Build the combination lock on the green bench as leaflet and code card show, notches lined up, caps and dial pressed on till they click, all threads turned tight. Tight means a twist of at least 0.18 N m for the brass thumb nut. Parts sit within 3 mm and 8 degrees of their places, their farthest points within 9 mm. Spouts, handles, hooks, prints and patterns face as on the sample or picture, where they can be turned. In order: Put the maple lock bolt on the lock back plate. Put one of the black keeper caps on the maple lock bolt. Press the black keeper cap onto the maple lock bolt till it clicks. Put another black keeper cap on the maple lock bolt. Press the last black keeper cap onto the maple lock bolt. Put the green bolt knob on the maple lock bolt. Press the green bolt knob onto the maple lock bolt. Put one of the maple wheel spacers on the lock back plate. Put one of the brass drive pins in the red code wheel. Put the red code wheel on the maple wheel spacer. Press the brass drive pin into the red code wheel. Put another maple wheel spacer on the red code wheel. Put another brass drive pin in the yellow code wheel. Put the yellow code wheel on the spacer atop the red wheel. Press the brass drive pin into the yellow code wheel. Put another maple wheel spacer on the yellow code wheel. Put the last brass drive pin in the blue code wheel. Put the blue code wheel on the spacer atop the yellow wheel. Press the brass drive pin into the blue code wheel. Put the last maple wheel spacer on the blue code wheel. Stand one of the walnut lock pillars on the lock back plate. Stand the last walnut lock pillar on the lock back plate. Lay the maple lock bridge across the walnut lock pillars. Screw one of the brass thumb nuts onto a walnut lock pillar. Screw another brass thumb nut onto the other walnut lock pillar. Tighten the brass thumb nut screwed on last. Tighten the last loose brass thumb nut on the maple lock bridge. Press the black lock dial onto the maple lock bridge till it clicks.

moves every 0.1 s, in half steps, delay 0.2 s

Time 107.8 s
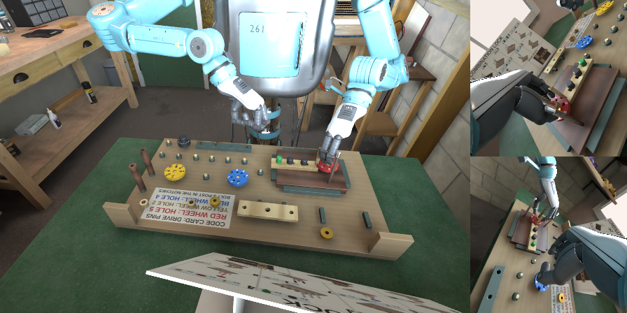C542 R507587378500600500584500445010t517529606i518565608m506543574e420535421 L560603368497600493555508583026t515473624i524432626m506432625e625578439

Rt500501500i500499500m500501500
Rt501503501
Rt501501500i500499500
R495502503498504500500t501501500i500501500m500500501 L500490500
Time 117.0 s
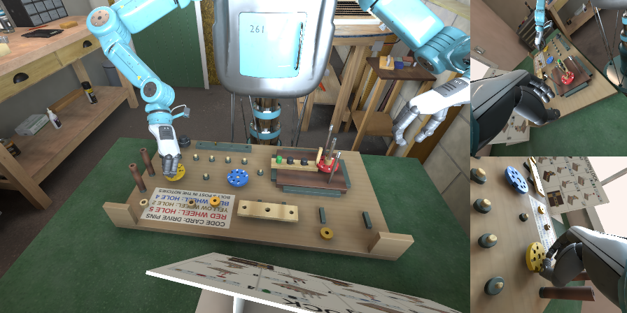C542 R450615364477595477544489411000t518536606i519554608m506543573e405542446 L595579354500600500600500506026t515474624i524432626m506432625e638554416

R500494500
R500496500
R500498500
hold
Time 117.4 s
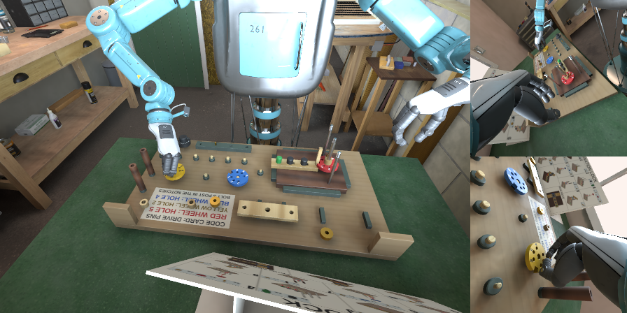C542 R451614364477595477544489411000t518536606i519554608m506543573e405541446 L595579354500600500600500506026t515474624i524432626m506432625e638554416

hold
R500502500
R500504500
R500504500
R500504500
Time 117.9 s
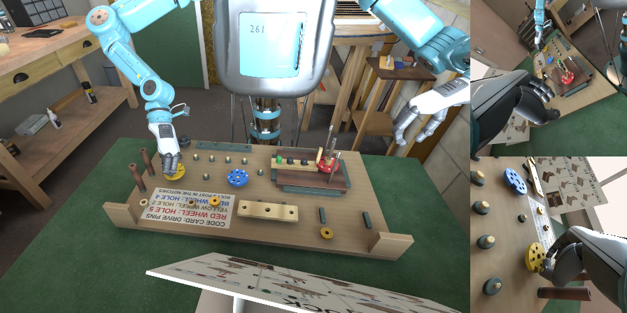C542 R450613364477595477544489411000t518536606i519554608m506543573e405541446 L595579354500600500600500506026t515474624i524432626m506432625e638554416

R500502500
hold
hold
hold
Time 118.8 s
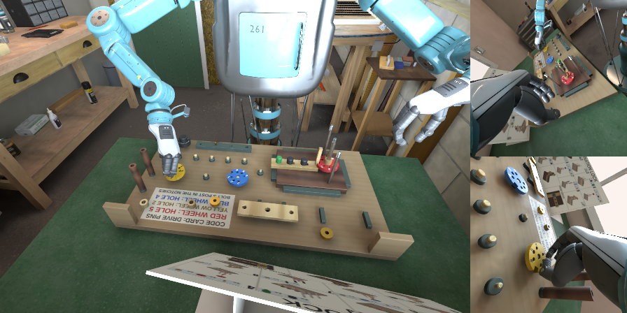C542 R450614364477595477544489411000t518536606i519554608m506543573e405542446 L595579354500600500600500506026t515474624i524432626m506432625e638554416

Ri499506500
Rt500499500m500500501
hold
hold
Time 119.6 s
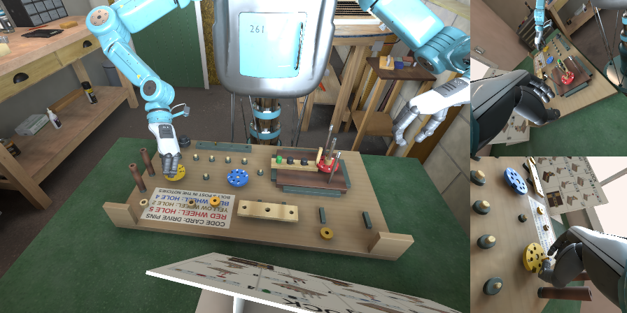C542 R450614364477595477544489411005t518533606i518562608m506544574e405541446 L595579354500600500600500506026t515474624i524432626m506432625e638554416

R505480505510510490500
R509484506513514485500
R509488506515516483500
R507490507515518481500
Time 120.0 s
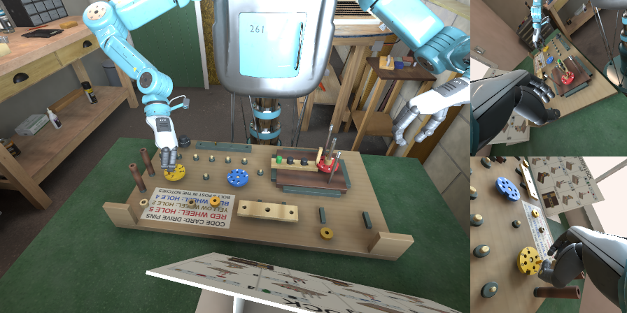C542 R451609365481596481540490409005t518533606i518562608m507543574e404539446 L595579354500600500600500506026t515474624i524432626m506432625e638554416

R508492509513518481500
R508496509511516484500
R505498505507512486500
R503502504506508489500
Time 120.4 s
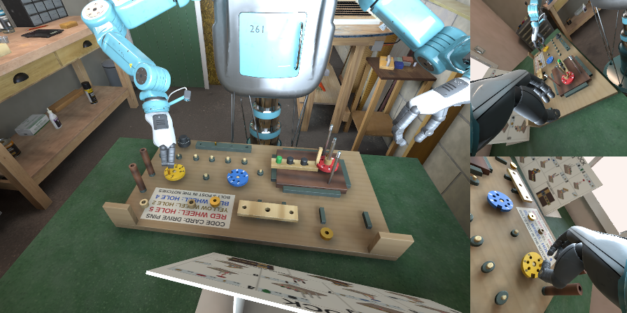C542 R454606367494600494526496404005t518533606i518562608m507543574e403537445 L595579354500600500600500506026t515474624i524432626m506432625e638554416

R503504504505506493500
hold
R500500500
hold
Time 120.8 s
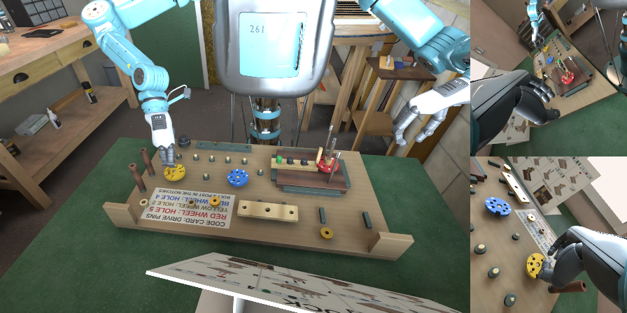C542 R455607368500600498520498402005t518533606i518562608m507543574e403537446 L595579354500600500600500506026t515474624i524432626m506432625e638554416

hold
Rt500499501i500501502
Rt500493508i499510511m499501511
Rt500480517i501525517m498513533
Rt499465516i504537513m498541547
Rt498466509i504532505m501555539
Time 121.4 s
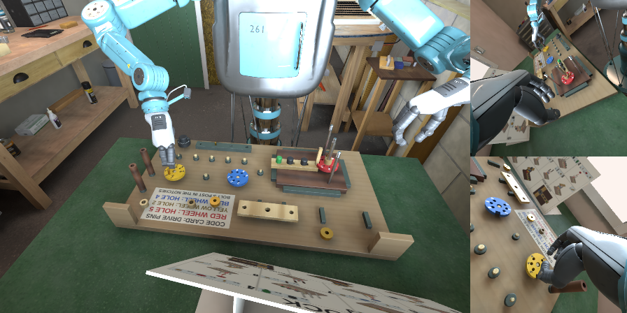C542 R455607368500600498520498402012t518529611i517568616m506543581e403537446 L595579354500600500600500506026t515474624i524432626m506432625e638554416

Rt499475501i506519499m502550518
Rt498488499m502528503
Rt499494499m501512499
hold
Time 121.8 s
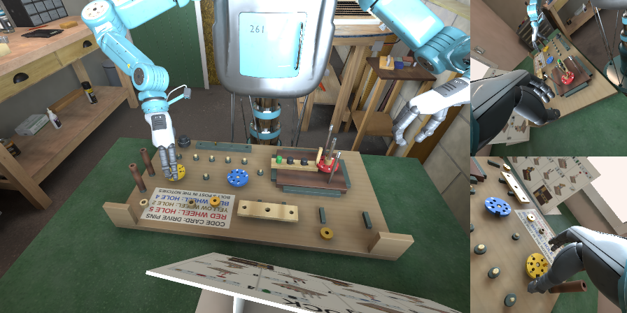C542 R455607368500600498520498402095t516492624i522604625m506599626e403537446 L595579354500600500600500506026t515474624i524432626m506432625e638554416

hold
R500518500t500502501i500501500m500498500e504502497
R500536498498502500500t500507501i500495500m500492500e507510495
R500540498t500512501i500491500m500488500
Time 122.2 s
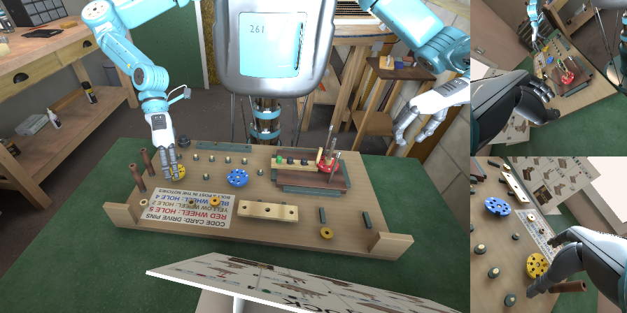C542 R455607368500600498520498402096t515488623i524601626m507606625e403537446 L595579354500600500600500506026t515474624i524432626m506432625e638554416

R500532500t500513501i500491499m500488500
R498518500i500492499m500490500
Rt500505499i500497500m500495500
Rt500503498i500498500m500497500
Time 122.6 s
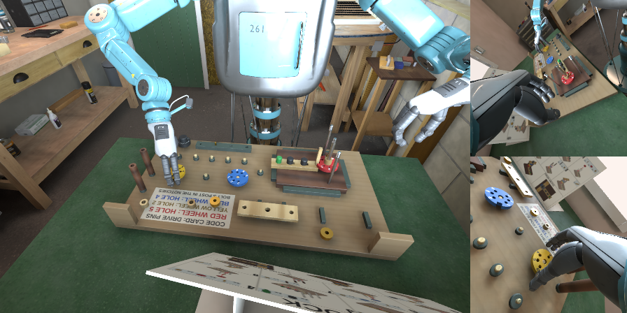C542 R454614368500600498519498402076t515501626i524592626m507593625e405540445 L595579354500600500600500506026t515474624i524432626m506432625e638554416

R502500500t500498500i500497500m500497500
Rt499500500i500498500
Rt500505500i500495500m500495500
Rt500509499i500495500m500495500
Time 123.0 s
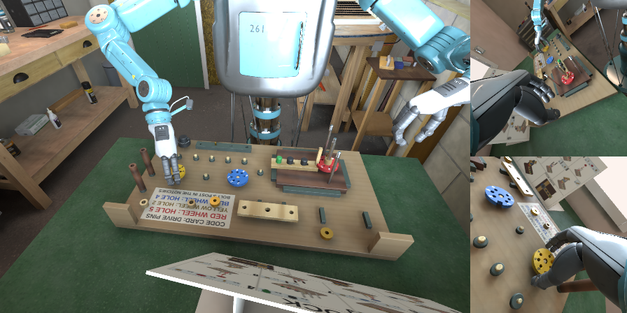C542 R455615368500600497519497402070t515503625i524588625m506588625e405540445 L595579354500600500600500506026t515474624i524432626m506432625e638554416

Rt500510500m500495500
Rt500504500i500495500m500495500
Rt500499500i500499500m500499500
Rt500511499i500494500m500494499
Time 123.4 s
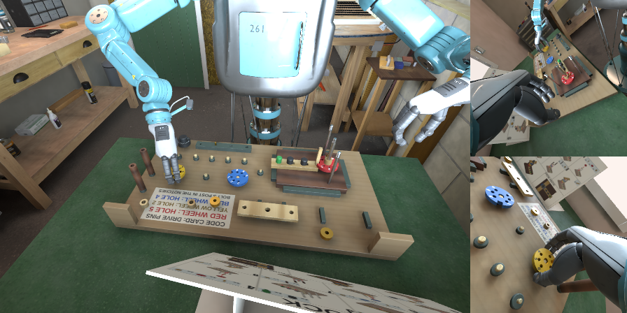C542 R455615368500600497519497402056t515512624i523583625m506583625e405541445 L595579354500600500600500506026t515474624i524432626m506432625e638554416

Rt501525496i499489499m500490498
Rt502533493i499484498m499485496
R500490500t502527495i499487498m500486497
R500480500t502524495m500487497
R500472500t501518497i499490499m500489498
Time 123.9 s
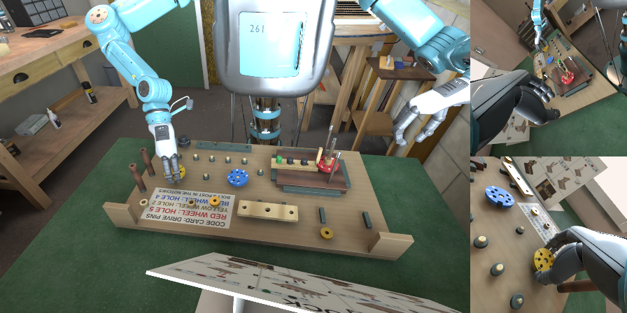C542 R455615368500600497519498402051t515514624i524580625m506581625e405541445 L595579354500600500600500506026t515474624i524432626m506432625e638554416

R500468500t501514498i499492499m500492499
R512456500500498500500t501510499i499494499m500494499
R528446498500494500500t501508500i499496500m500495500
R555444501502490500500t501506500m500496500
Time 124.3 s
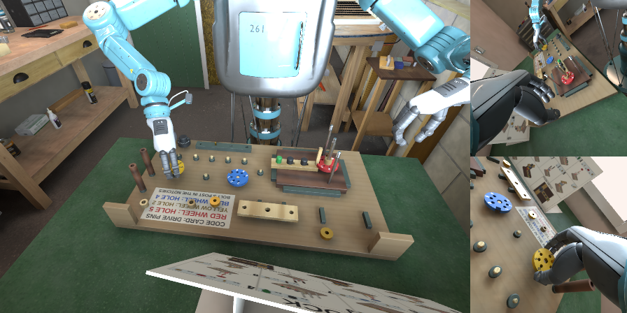C542 R455610368500600497519497402051t515514624i524580625m506580625e404538445 L595579354500600500600500506026t515474624i524432626m506432625e638554416

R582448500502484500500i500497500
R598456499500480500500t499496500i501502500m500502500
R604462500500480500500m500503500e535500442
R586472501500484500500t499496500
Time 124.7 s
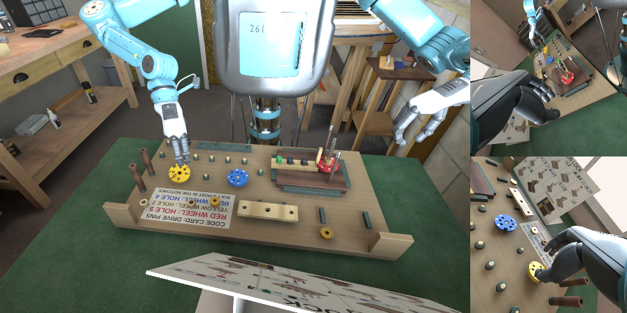C542 R463599368500600498524498403043t516519624i523576625m506577625e405536441 L595579354500600500600500506026t515474624i524432626m506432625e638554416

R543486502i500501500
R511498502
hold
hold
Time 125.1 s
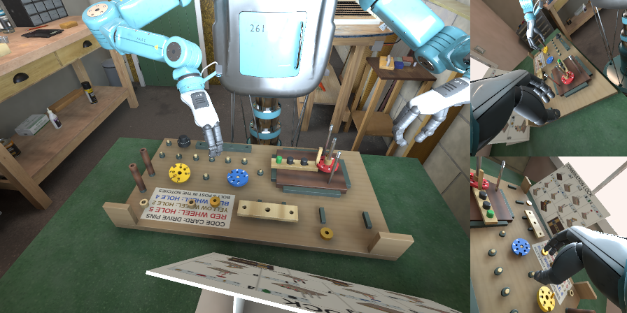C542 R482592368500600498537498407049t515515624i524579625m506579625e411536431 L595579354500600500600500506026t515474624i524432626m506432625e638554416

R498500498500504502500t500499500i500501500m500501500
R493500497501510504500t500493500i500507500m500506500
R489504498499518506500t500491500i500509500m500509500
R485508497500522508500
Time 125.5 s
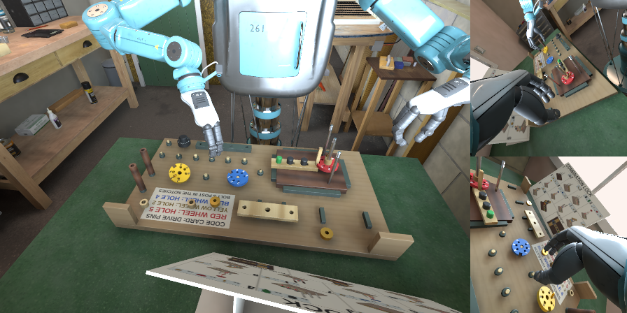C542 R482592368500600498536498407050t515514624i524579625m506580625e412537431 L595579354500600500600500506026t515474624i524432626m506432625e638554416

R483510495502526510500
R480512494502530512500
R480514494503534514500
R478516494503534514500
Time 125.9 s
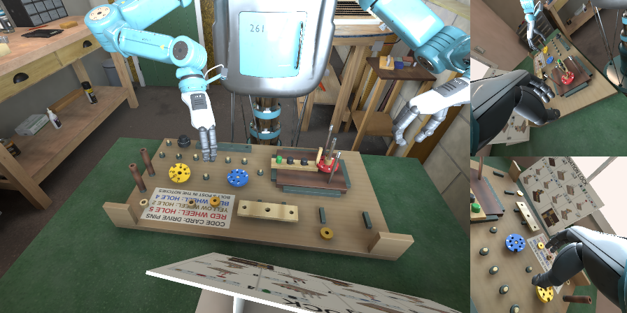C542 R479593367495600499524500403066t515506624i524587625m506588625e414538430 L595579354500600500600500506026t515474624i524432626m506432625e638554416

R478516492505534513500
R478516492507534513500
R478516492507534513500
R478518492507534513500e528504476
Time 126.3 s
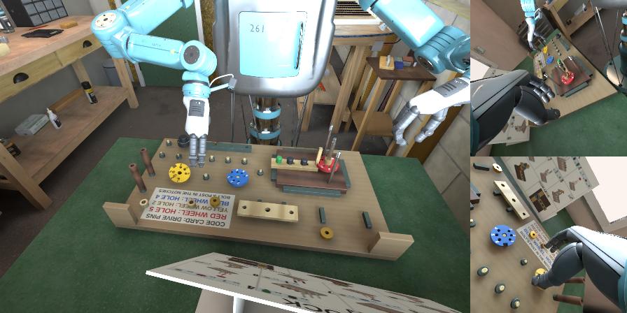C542 R474597366485599504496504400068t515506624i524588625m506588625e418541426 L595579354500600500600500506026t515474624i524432626m506432625e638554416

R478518492508534511500
R478516492508534511500
R478518492508532511500
R478518492510532510500
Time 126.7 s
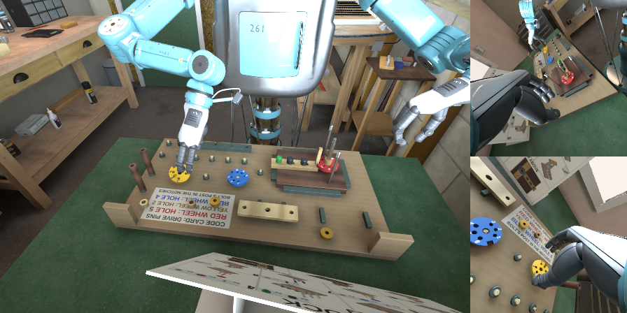C542 R470600365479597513473507404068t515506624i524588625m506588625e424543421 L595579354500600500600500506026t515474624i524432626m506432625e638554416

R476518493510532508500
R478518492509530506500
R480516494507526507500
R485512495507520505500
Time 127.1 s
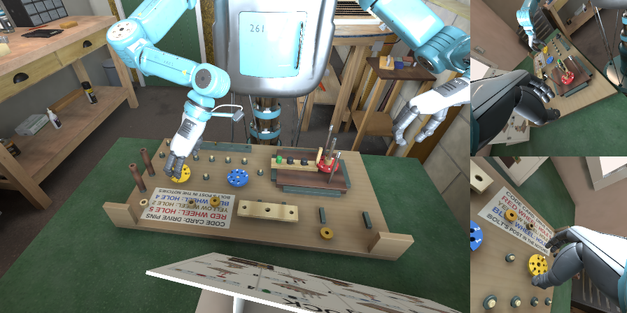C542 R465603364477594525450511414068t515506624i524588625m506588625e431545417 L595579354500600500600500506026t515474624i524432626m506432625e638554416

R489510496505514503500
R493508497502510502500
R498506498
R500502500500502500500
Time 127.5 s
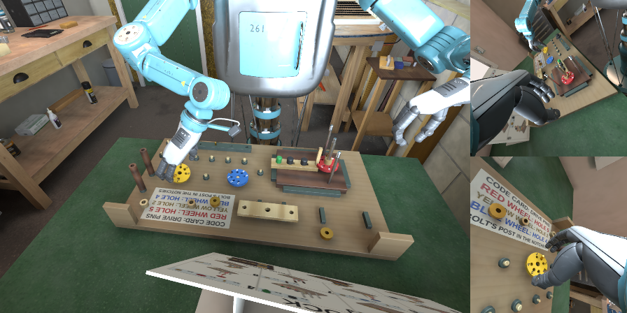C542 R461607363479591535435514426068t515506624i524588625m506588625e435546415 L595579354500600500600500506026t515474624i524432626m506432625e638554416

hold
hold
R497514505
R492528512
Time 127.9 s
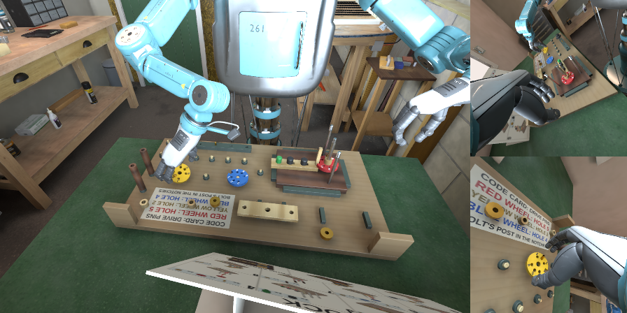C542 R460607363480591536433514427068t515506624i524588625m506588625e436547415 L595579354500600500600500506026t515474624i524432626m506432625e638554416

R491534514
R492528512
R495516505
hold
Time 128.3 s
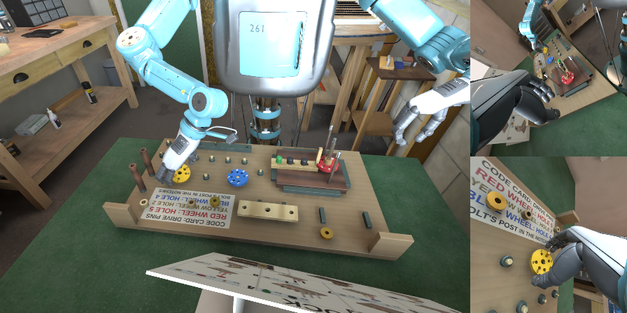C542 R459613365480591536433514427068t515506624i524588625m506588625e435549416 L595579354500600500600500506026t515474624i524432626m506432625e638554416

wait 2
Rt500505500i500494500m500495500
hold
Rt500505500m500495500
Rt500505500i500496500m500495500
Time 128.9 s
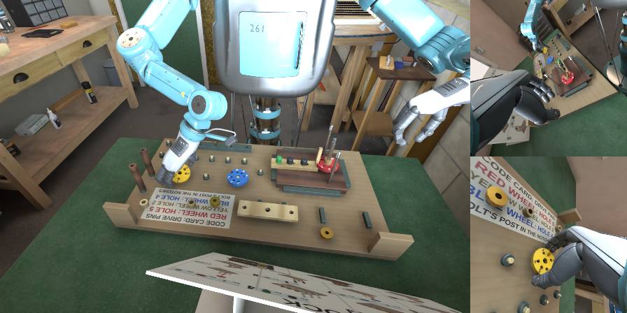C542 R459614365480591536433514427066t515506624i524587625m506588625e435550417 L595579354500600500600500506026t515474624i524432626m506432625e638554416

Rt500504500m500496500
Rt500506500i500497500
Rt501518497i499491499m500493498
Rt502530494i498485498m500487497
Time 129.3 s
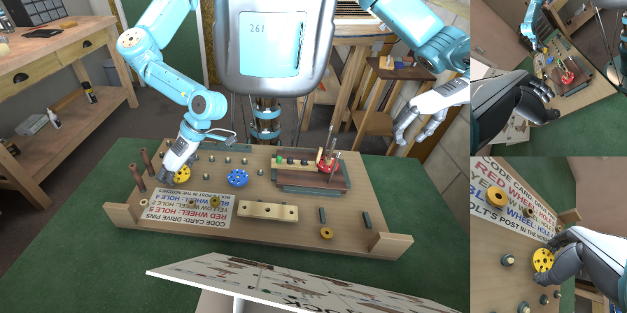C542 R459614365480591536433514427055t515511624i524581625m506581625e435550417 L595579354500600500600500506026t515474624i524432626m506432625e638554416

R500492500t502528494
R502480500t502524495i499485498m500487497e495484495
R504472499500500498500t501519497i499488499m500490498
R508474498495498497500t501514498i499490499m500492499
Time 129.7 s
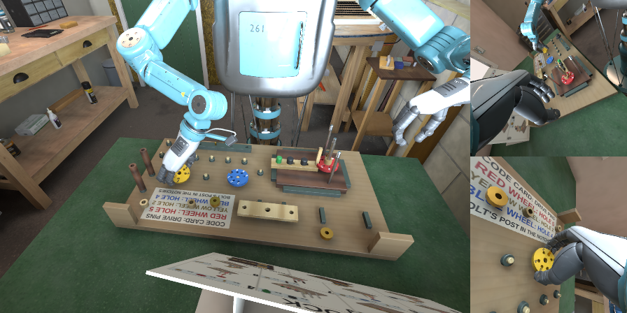C542 R459614365480591536433514427051t515514624i524580625m506581625e435549417 L595579354500600500600500506026t515474624i524432626m506432625e638554416

R514482499491494496500t501511499i499493499m500494499
R523490502488490492500t501508500i499494500m500495500
R529496502484486489500t501506500i499495500m500497500
R535500503479484488500i499496500
